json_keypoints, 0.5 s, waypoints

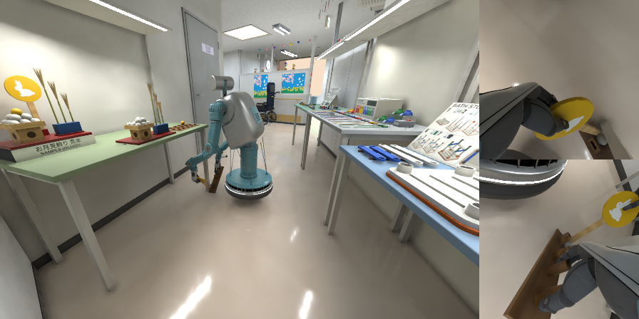R 409 -149 207, 17 -46 -87, 4 89 -46, 75, tips 14 2 125, 21 93 127, 4 90 127. L 447 195 248, -3 -74 -68, 12 -68 73, 4, tips 14 -37 124, 21 -55 124, 3 -57 126. Base. Camera -451 1457 1036, 33 -87 -37, -94 -34 -1
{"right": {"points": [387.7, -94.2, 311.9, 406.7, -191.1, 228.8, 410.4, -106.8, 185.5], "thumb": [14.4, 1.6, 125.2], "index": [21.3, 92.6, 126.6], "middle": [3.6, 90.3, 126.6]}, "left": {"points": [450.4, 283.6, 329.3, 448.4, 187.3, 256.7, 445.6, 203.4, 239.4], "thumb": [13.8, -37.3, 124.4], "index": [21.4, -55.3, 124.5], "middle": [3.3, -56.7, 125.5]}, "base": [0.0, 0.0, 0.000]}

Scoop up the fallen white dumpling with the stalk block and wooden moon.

{"right": {"points": [376.6, -92.8, 311.2, 400.1, -182.2, 224.9, 405.0, -110.9, 189.2], "thumb": [15.5, 29.7, 124.2], "index": [19.2, 79.3, 127.4], "middle": [5.5, 74.5, 124.0]}, "left": {"points": [442.5, 280.1, 335.3, 440.2, 186.3, 259.8, 439.2, 200.1, 245.4], "thumb": [15.9, -59.3, 115.4], "index": [20.4, -44.5, 120.3], "middle": [4.0, -49.2, 122.5]}, "base": [-0.2, 0.1, 0.000]}
